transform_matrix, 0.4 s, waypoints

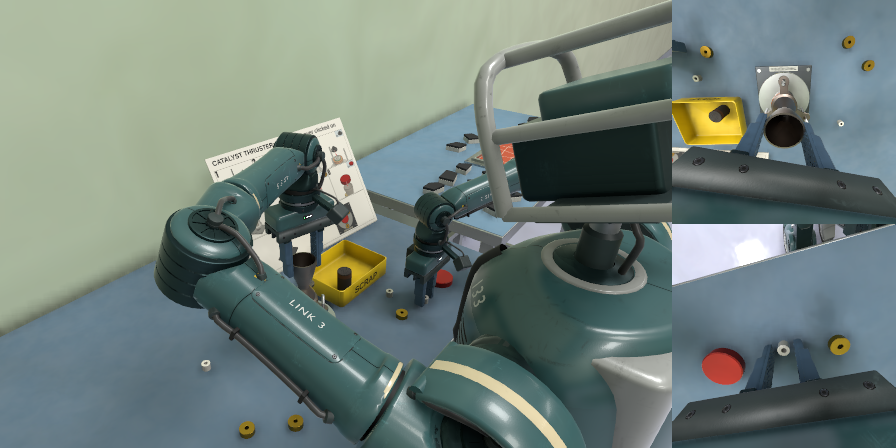R 347 -256 16, 0 0 -100, 0 100 0, 28. L 463 -4 184, 0 0 -100, 25 97 0, 47. Base. Camera -29 497 672, 55 -67 -50, -77 -64 0
right matrix: -1.000 -0.001 0.002 0.347 -0.001 1.000 -0.004 -0.256 -0.002 -0.004 -1.000 0.016; gripper: 0.028
left matrix: -0.968 0.249 0.000 0.463 0.249 0.968 -0.002 -0.004 0.000 -0.002 -1.000 0.184; gripper: 0.047
base: 0.000 0.000 0.000

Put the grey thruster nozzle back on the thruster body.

right gripper: 0.010
left matrix: -0.968 0.250 -0.001 0.463 0.250 0.968 0.000 -0.004 0.000 0.000 -1.000 0.184; gripper: 0.063
